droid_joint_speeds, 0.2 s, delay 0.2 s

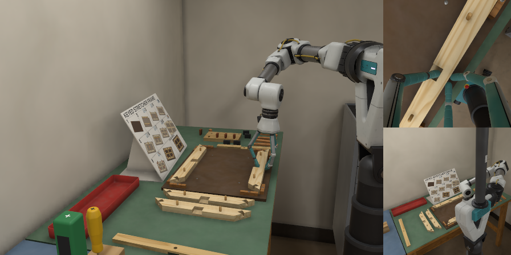R joints 102 69 -124 132 -107 70 76, 317 -249 31, 6 -2 -100, -98 17 -6, 20, tips 0 -23 200, 9 9 197, -9 9 197. Torso joints 413. Base. Camera 446 1044 556, 11 -96 -27, -99 -11 -2

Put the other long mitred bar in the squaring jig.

[0.00, 0.00, 0.00, 0.00, 0.00, 0.00, 0.00, 0.77, 0.000, -0.027, 0.004, 0.048, 0.020, 0.010, -0.048, 0.020, 0.010, 0.000, 0.000, 0.000, 0.00]
